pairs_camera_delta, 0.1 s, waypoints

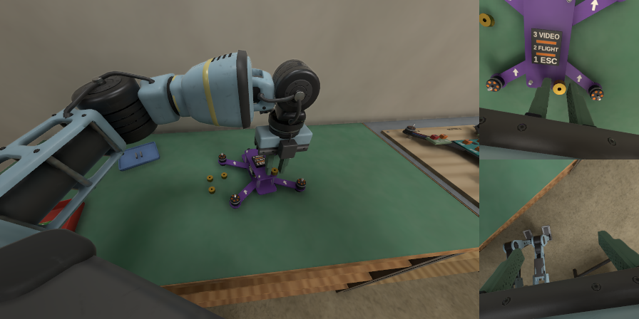R 394 115 139, 0 73 69, 95 22 -24, 110. L 92 25 418, 0 73 69, 99 -10 11, 25. Base. Head 19 44. Camera 384, 0 -72 -69

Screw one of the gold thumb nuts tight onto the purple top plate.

R: position x=+0 y=-1 z=-1 rotation rx=+0.1 ry=+0.0 rz=+0.0 | L: position x=+0 y=-1 z=+0 rotation rx=+0.0 ry=-21.0 rz=-20.0 | base forward=+0 left=+0 turn_left=+0.0 | head pan=-0.7 tilt=+0.0
